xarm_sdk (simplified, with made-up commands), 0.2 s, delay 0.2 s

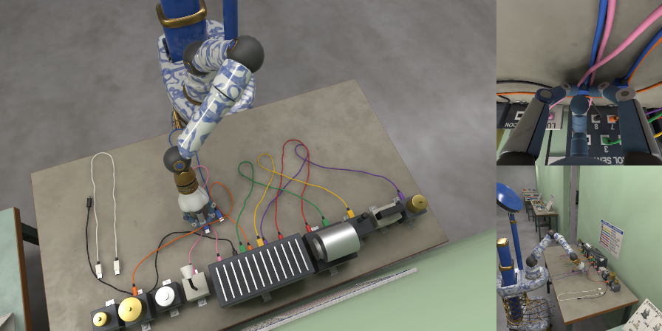R 574 -156 14, 54 4 -84, 33 91 26, 16, tips 0 -8 145, 13 15 142, 18 -10 95. Base. Camera 862 -138 1086, -37 15 -92, 34 94 2
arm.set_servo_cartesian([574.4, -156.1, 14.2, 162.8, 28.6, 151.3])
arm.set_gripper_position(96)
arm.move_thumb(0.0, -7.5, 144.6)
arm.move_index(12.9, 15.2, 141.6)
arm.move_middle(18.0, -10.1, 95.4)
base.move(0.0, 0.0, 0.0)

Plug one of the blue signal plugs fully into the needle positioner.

arm.set_servo_cartesian([577.0, -153.5, 9.4, 162.6, 28.4, 151.4])
arm.set_gripper_position(2)
arm.move_thumb(0.0, 7.4, 135.4)
arm.move_index(2.5, -3.2, 134.0)
arm.move_middle(17.4, -9.9, 95.0)
base.move(0.1, 0.1, 0.0)
